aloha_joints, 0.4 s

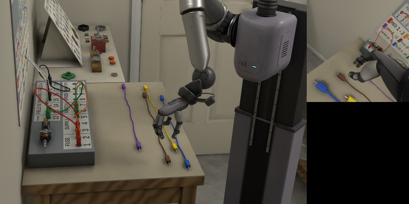R joints 133 1 31 113 73 51 -27, 512 -34 969, 20 11 -97, 77 -63 9, 23, tips 13 21 104, 20 57 105, 5 57 106, -8 34 55. Torso joints 816. Base. Camera 1588 753 1700, -71 -56 -42, -64 77 5
[2.328, 0.010, 0.539, 1.969, 1.275, 0.883, -0.470, 0.29, 0.013, 0.021, 0.104, 0.020, 0.057, 0.105, 0.005, 0.057, 0.106, -0.008, 0.034, 0.055, 0.816, 0.000, 0.000, 0.000]

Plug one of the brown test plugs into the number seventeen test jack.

[2.216, -0.015, 0.515, 1.940, 1.182, 0.875, -0.336, 0.29, 0.013, 0.021, 0.104, 0.020, 0.058, 0.105, 0.005, 0.057, 0.106, -0.009, 0.033, 0.055, 0.817, 0.000, 0.000, 0.000]
